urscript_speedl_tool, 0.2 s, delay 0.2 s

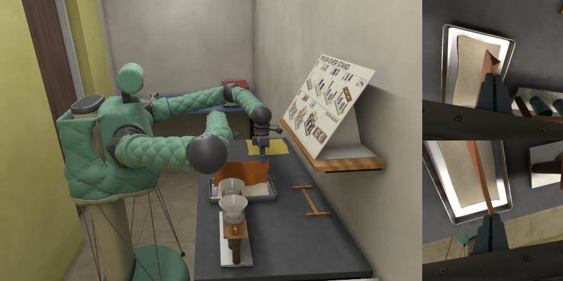R 2 626 1265, 1 99 -16, 2 -16 -99, 2. L 204 627 1269, 0 99 -15, 2 -15 -99, 2. Base. Camera 1626, -2 38 93, 100 6 0

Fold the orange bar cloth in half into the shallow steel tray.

speedl(in_tool([0.006, 0.064, 0.057, -0.08, 0.00, -0.04]), a=5) # right
rq_move(255) # right
speedl(in_tool([0.006, 0.062, 0.057, -0.12, 0.01, 0.00]), a=5) # left
rq_move(255) # left
set_base([0.000, 0.001, 0.00])
